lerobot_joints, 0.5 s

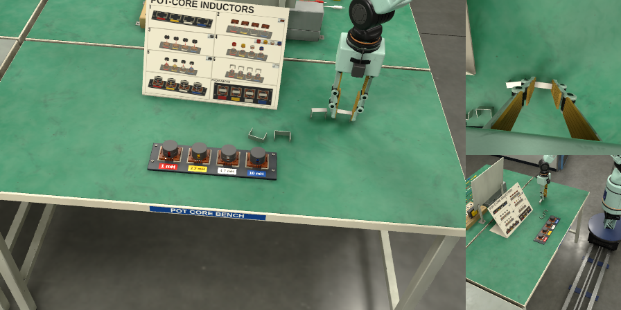R joints -18 44 102 0 34 44, 773 238 38, 0 0 -100, -44 -90 0, 45. Torso joints 53. Base. Camera -243 921 1065, 65 -22 -73, -27 -96 5
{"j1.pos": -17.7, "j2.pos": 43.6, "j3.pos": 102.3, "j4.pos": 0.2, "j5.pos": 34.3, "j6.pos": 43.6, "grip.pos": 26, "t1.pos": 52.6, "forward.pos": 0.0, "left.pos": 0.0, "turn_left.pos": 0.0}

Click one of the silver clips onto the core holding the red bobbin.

{"j1.pos": -19.7, "j2.pos": 40.5, "j3.pos": 100.4, "j4.pos": 0.3, "j5.pos": 39.1, "j6.pos": 45.1, "grip.pos": 18, "t1.pos": 52.7, "forward.pos": 0.0, "left.pos": 0.0, "turn_left.pos": 0.0}
